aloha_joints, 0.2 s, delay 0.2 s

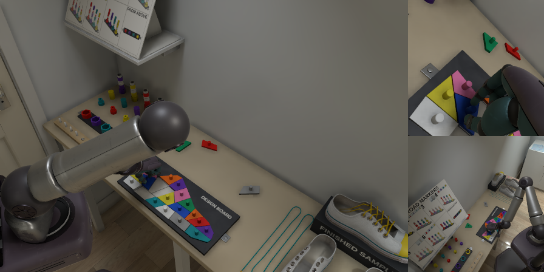R joints 19 62 46 137 23 -47 -59, 359 187 33, 1 1 -100, 84 54 2, 7, tips 14 31 125, 15 61 126, 7 44 65, -10 42 57, -22 41 53. Torso joints 726. Camera 208 -582 955, 31 65 -69, 90 -43 1
[0.324, 1.080, 0.795, 2.390, 0.398, -0.826, -1.030, 0.07, 0.014, 0.031, 0.125, 0.015, 0.061, 0.126, 0.007, 0.044, 0.065, -0.010, 0.042, 0.057, -0.022, 0.041, 0.053, 0.726]

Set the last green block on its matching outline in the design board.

[0.305, 0.866, 0.879, 2.336, 0.637, -0.639, -1.096, 0.10, 0.015, 0.029, 0.125, 0.014, 0.065, 0.126, 0.007, 0.042, 0.071, -0.010, 0.041, 0.063, -0.022, 0.040, 0.058, 0.726]
